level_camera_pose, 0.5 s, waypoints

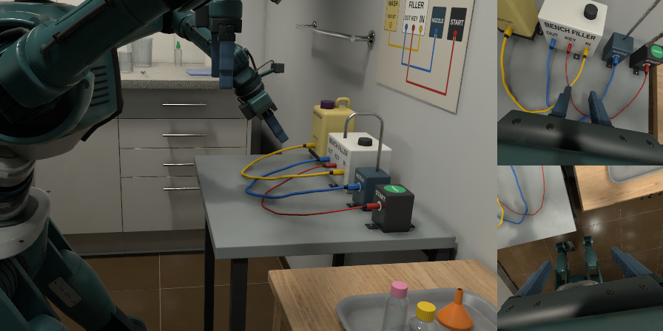R -41 124 866, 0 100 0, 17 0 -99, 110. L 86 306 1193, 57 82 11, 19 0 -98, 33. Base. Camera 452, 1 31 95, 100 -4 0
R490531466500600500517500401110 L522576548557582511519500402033 B500500500

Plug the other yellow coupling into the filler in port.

done
